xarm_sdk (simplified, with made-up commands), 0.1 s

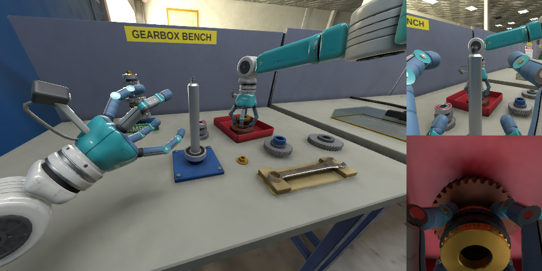R 563 -431 38, -1 0 -100, -75 -66 1, 48, tips 0 -31 123, 31 0 123, 0 30 123, -30 0 123. L 415 -78 181, 40 -87 30, -74 -11 67, 93, tips 0 53 123, 53 0 123, 0 -53 123, -53 0 123. Base. Camera 159 -41 260, 79 -40 -46, -45 -89 0
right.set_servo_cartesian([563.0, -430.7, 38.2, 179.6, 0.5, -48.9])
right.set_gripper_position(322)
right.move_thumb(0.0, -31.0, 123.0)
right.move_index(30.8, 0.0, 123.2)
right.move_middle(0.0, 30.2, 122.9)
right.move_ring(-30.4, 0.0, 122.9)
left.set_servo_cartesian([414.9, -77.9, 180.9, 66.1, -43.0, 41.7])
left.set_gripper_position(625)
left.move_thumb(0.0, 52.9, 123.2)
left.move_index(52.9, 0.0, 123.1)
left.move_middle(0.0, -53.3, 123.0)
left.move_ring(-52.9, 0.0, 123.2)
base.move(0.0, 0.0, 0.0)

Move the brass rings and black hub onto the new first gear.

right.set_servo_cartesian([563.3, -431.0, 64.6, 179.7, 0.4, -48.9])
right.set_gripper_position(221)
right.move_thumb(0.0, -13.6, 116.7)
right.move_index(5.2, 0.0, 112.5)
right.move_middle(0.0, 5.4, 112.0)
right.move_ring(-5.6, 0.0, 112.4)
left.set_servo_cartesian([414.7, -77.7, 181.1, 66.1, -43.0, 41.7])
left.set_gripper_position(624)
left.move_thumb(0.0, 53.7, 123.2)
left.move_index(53.3, 0.0, 123.0)
left.move_middle(0.0, -53.4, 122.9)
left.move_ring(-52.7, 0.0, 123.2)
base.move(0.1, 0.0, 0.0)
